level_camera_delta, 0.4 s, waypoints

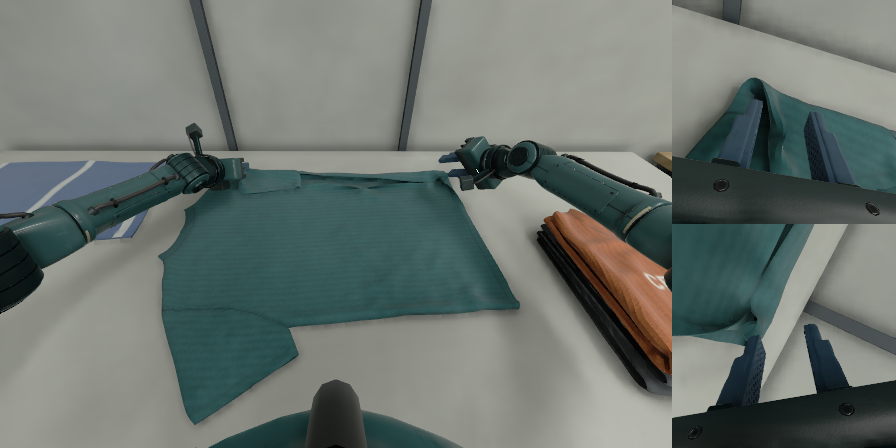R 280 378 636, -36 52 78, -63 -75 20, 35. L -255 394 656, 12 46 88, 99 -11 -8, 38. Base. Head 0 42. Camera 1271, 0 67 74, 100 0 0

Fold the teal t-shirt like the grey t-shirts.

R514466467500500500505 L492466458500500500500 B500500500 E500499
